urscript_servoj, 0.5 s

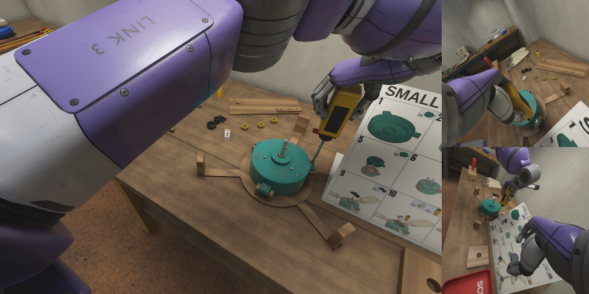R joints 101 75 -43 99 108 -88 -26, 463 -332 321, 0 0 -100, 61 79 0, 16, tips 17 25 106, 17 69 108, 6 44 74, -10 40 66. L joints 132 -4 -107 54 88 -114 146, 580 30 228, 7 1 -100, 8 -100 0, 37, tips 16 -19 125, 21 -71 126, 4 -70 126, -12 -66 122. Torso joints 411. Base. Head 32 47. Camera 161 42 491, 58 36 -73, 53 -85 0
servoj([1.7669, 1.3068, -0.7435, 1.7200, 1.8857, -1.5445, -0.4470]) # right
rq_move(213) # right
set_thumb([0.017, 0.025, 0.106]) # right
set_index([0.017, 0.069, 0.108]) # right
set_middle([0.006, 0.044, 0.074]) # right
set_ring([-0.010, 0.040, 0.066]) # right
servoj([2.2954, -0.0732, -1.8596, 0.9344, 1.5435, -1.9974, 2.5552]) # left
rq_move(158) # left
set_thumb([0.016, -0.019, 0.125]) # left
set_index([0.021, -0.071, 0.126]) # left
set_middle([0.004, -0.070, 0.126]) # left
set_ring([-0.012, -0.066, 0.122]) # left
set_torso([0.411])
set_base([0.000, 0.000, 0.0000])
set_head([0.5636, 0.8194])

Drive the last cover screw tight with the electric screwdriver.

servoj([1.7677, 1.3048, -0.7440, 1.7187, 1.8843, -1.5452, -0.4466]) # right
rq_move(212) # right
set_middle([0.006, 0.043, 0.074]) # right
servoj([2.3281, 0.0650, -1.8579, 1.2629, 1.4152, -1.8419, 2.3883]) # left
rq_move(199) # left
set_thumb([0.018, -0.042, 0.120]) # left
set_index([0.021, -0.058, 0.123]) # left
set_middle([0.005, -0.063, 0.123]) # left
set_ring([-0.012, -0.065, 0.121]) # left
set_base([0.000, 0.000, -0.0001])
